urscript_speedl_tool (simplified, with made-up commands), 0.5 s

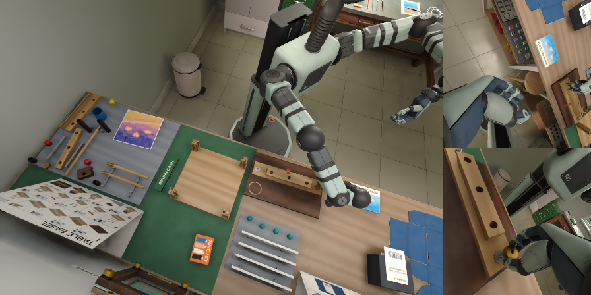R 467 895 239, -3 100 -1, -14 0 99, 18, tips 12 23 104, 20 54 106, 5 53 105, -8 36 47. L 752 718 479, -93 28 -26, -34 -91 24, 20, tips 12 -23 105, 18 -55 105, 3 -55 105, -10 -56 102. Base. Camera 962, 3 91 42, 100 -3 0

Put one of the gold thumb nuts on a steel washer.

right: speedl(in_tool([0.001, -0.006, 0.010, 0.00, 0.00, 0.02]), a=5)
right: rq_move(245)
right: set_thumb([0.000, 0.000, 0.000])
right: set_index([0.000, -0.003, -0.003])
right: set_middle([0.000, 0.000, 0.000])
right: set_ring([0.000, 0.000, 0.000])
left: speedl(in_tool([0.000, 0.000, 0.000, 0.00, 0.00, 0.00]), a=5)
left: rq_move(194)
left: set_thumb([0.000, 0.000, 0.000])
left: set_index([0.000, 0.000, 0.000])
left: set_middle([0.000, 0.000, 0.000])
left: set_ring([0.000, 0.000, 0.000])
set_base([0.000, 0.000, 0.000])
